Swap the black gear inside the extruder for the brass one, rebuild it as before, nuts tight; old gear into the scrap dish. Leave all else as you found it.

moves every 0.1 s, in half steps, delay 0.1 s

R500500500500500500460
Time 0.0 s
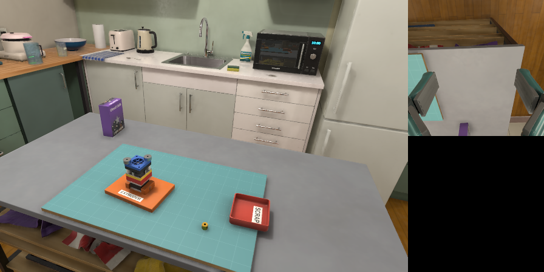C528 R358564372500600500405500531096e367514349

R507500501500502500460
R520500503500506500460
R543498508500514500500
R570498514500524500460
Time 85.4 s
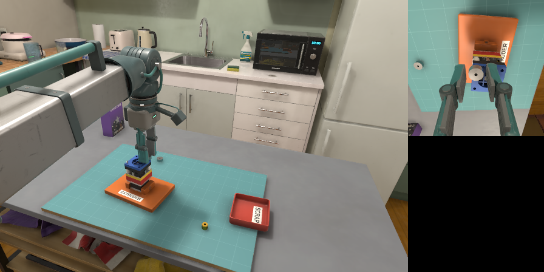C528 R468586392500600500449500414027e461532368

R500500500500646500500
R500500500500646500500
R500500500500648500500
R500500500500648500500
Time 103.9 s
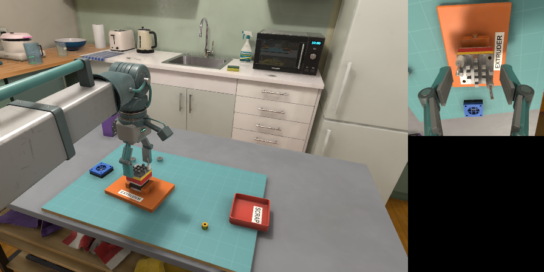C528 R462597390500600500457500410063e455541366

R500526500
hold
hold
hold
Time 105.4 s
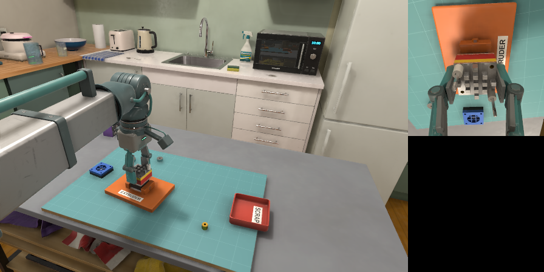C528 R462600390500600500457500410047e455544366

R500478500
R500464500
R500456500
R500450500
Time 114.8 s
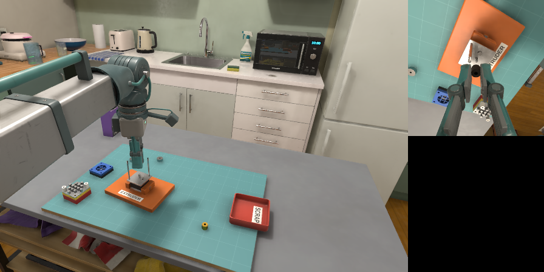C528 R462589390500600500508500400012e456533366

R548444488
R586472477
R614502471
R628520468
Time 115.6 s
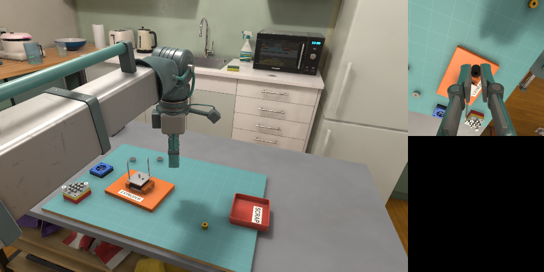C528 R492586382500600500508500400012e484532359

R634536465
R632536464
R632538464
R631536465
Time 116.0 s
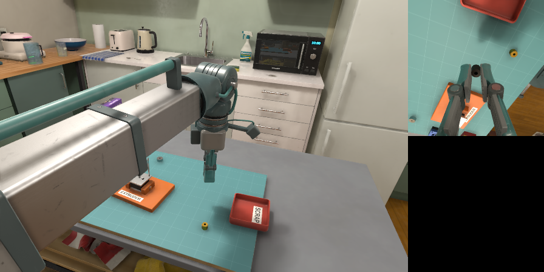C528 R514592377500600500508500400012e502537355

R618540470
R597544474
R565542482
R538536489
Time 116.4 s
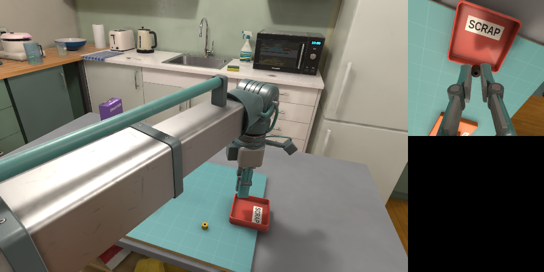C528 R532598372500600500508500400012e517543352

R518526495
R507516498
hold
hold
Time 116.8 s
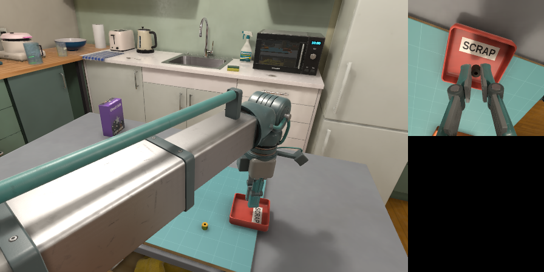C528 R535603371500600500508500400012e519546352

R500500500
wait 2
R500502500
R500506500
R500510500
R500512500
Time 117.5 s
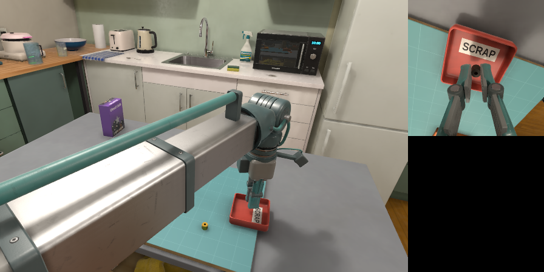C528 R535604371500600500508500400012e519547352

R500512500
R500514500
R500514500
R500514500
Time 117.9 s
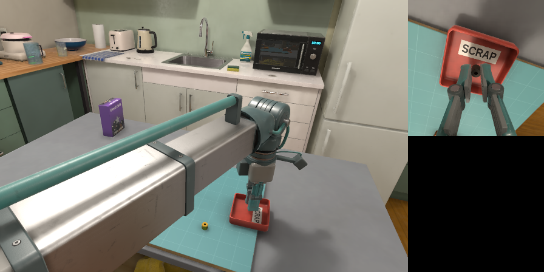C528 R535606371500600500508500400012e519549352

R500514500
R500514500
R500514500
R500512500
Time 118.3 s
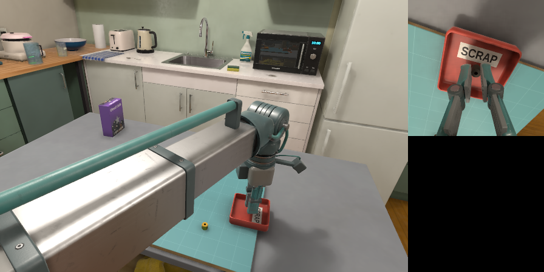C528 R535608371500600500508500400012e519550352

R500512500
R500512500
R500514500
R500500500
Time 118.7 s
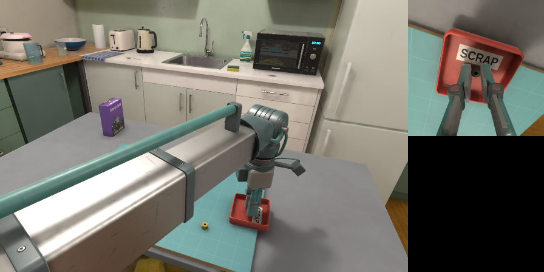C528 R535609371500600500508500400012e519552352

hold
hold
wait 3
R500500500500500500517
hold
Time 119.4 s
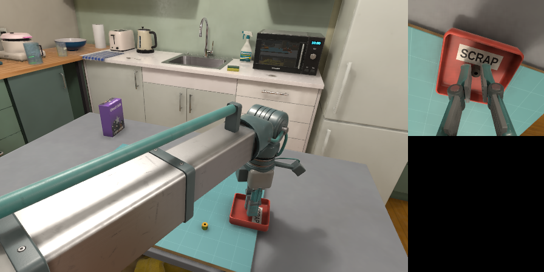C528 R535609371500600500508500400012e519552352

hold
hold
hold
hold
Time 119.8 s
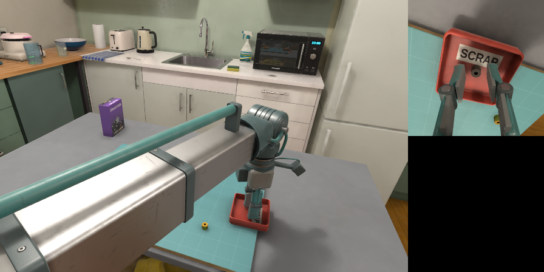C528 R535609371500600500508500400029e519552352

hold
R500490500
R500478500
R496456499
R490438496
R460440484
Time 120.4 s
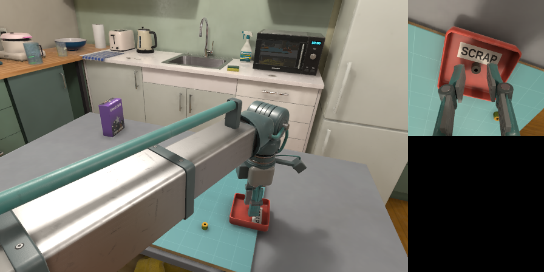C528 R535605371500600500508500400029e519547351

R425456469
R396478455
R383498448
R389514451
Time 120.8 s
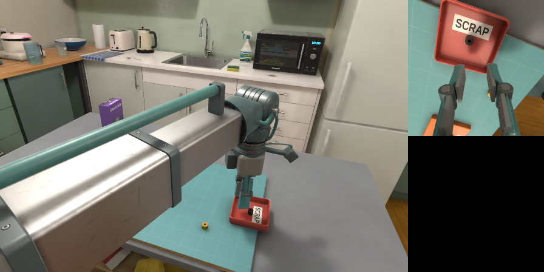C528 R523598366500600500508500400029e506542345

R402524458
R430530471
R457530484
R480524492
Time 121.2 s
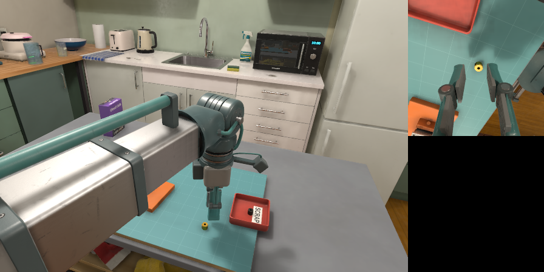C528 R508602360501600500508500400029e493546339

hold
R496508499
hold
R500502500
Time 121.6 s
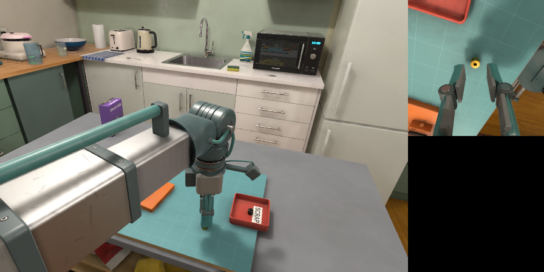C528 R507604359500600500508500400029e493547338

hold
hold
R501512501
R500522503
R500532503
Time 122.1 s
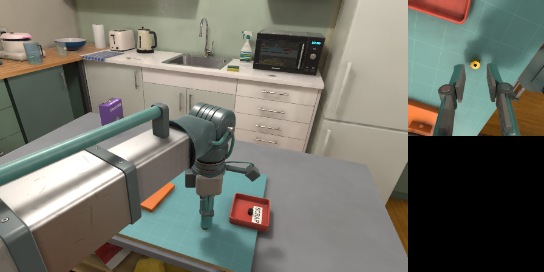C528 R507606359500600500508500400029e493549338

R500532500
R500524500
hold
hold
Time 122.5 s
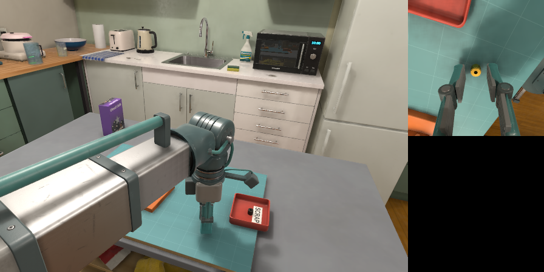C528 R507610359500600500508500400029e493552339

hold
hold
R500500500500500500477
hold
hold
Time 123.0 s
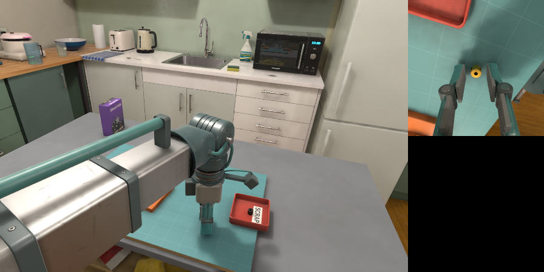C528 R507610359500600500508500400021e493553339

hold
hold
hold
R500498500
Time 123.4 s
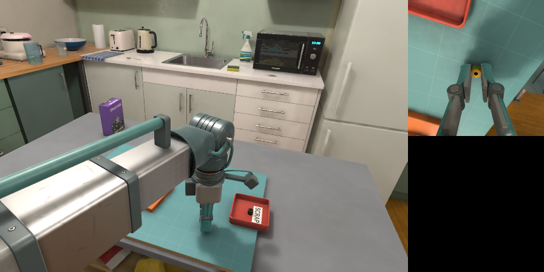C528 R507610359500600500508500400012e493553339

R500488500
R499474501
R493450504
R482428513
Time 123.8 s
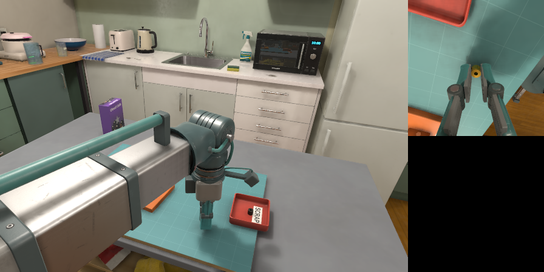C528 R507607360500600500508500400012e492550339

R459412528
R436410543
R415420559
R401432568
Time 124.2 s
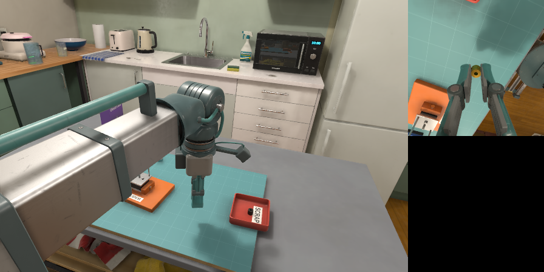C528 R498593365500600500508500400012e485538344

R392444574
R388452575
R387456577
R387462577
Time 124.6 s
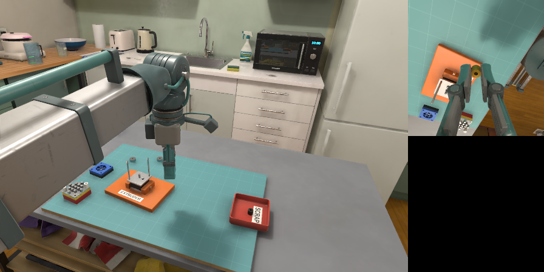C528 R480584378501600500508500400012e470530355

R391480575
R399502570
R430538549
R459566528
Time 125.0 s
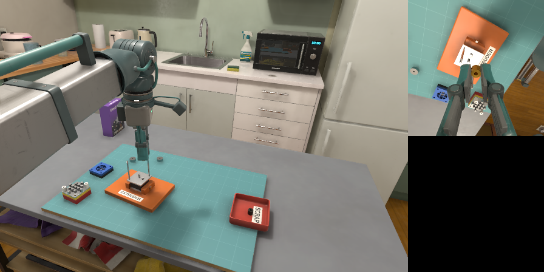C528 R464583389501600500508500400012e457530365

R485570510
R496556501
R500534500
hold
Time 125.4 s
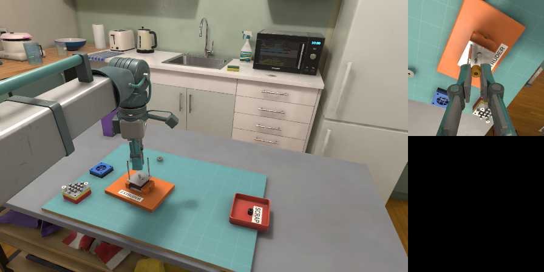C528 R462593390500600500508500400012e455538366

hold
R500502500
R500502500
hold
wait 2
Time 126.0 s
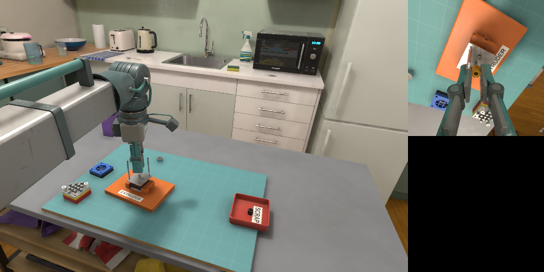C528 R462594390500600500508500400012e455539366

R500502500
R500506500
R500510500
R500512500
R500512500
R500512500
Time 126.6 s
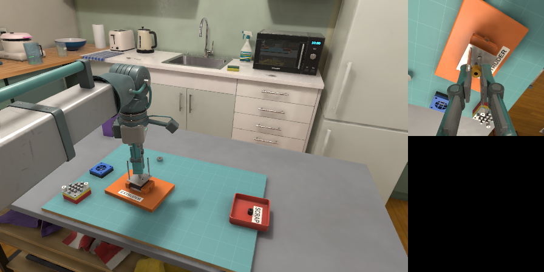C528 R462596390500600500508500400012e455540366

R500512500
R500514500
R500516500
R500516500
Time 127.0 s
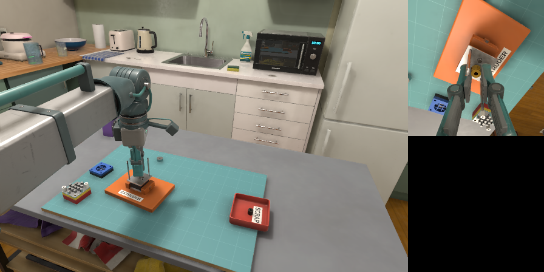C528 R462597390500600500508500400012e455541366

R500516500
R500516500
R500516500
R500500500
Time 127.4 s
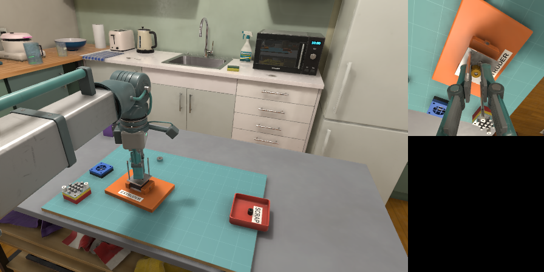C528 R462599390500600500508500400012e455543366

hold
hold
hold
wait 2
R500500500500500500540
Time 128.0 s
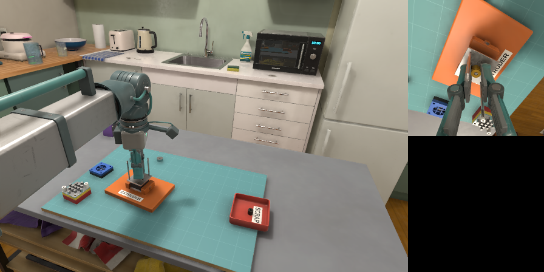C528 R462599390500600500508500400012e455543366

R500500500500500500540
R500500500500500500540
R500500500500500500540
R500500500500500500530
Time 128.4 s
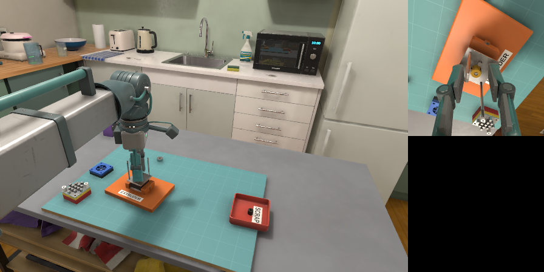C528 R462599390500600500508500400046e455543366

hold
hold
R500492500
R500480500
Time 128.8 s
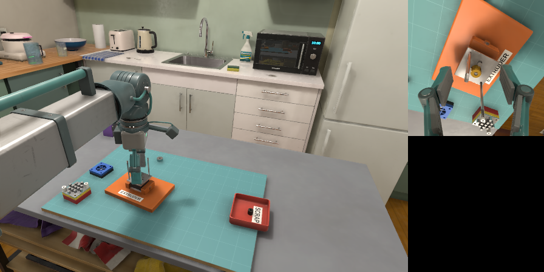C528 R462599390500600500508500400063e455543366

R500458500
R500436500
R489420497500504500500
R472416495499510501500
